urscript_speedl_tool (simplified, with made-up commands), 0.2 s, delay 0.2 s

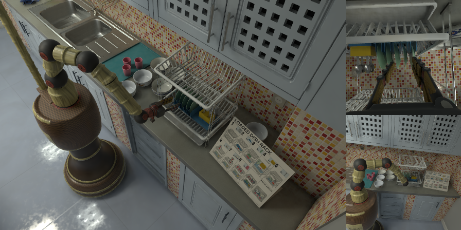R 10 1269 1089, 68 31 66, -70 0 72, 55. Base. Camera 1424, 0 79 61, 100 0 0

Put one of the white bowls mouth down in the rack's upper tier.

speedl(in_tool([-0.004, 0.006, 0.076, 0.00, 0.00, 0.00]), a=5)
rq_move(148)
set_base([0.000, 0.000, 0.00])
